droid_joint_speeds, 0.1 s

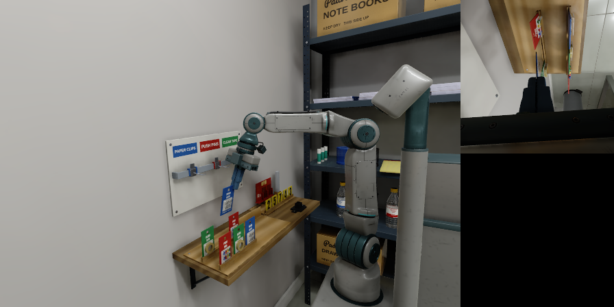R joints -69 -10 -36 95 -3 73 -51, 421 193 225, 25 22 -94, -96 14 -23, 1. Torso joints 259. Camera -53 885 470, 57 -81 -15, -82 -57 -5

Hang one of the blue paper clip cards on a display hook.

[0.33, 0.88, -0.46, -1.15, 0.97, 0.77, -0.82, 1.00, 0.000]
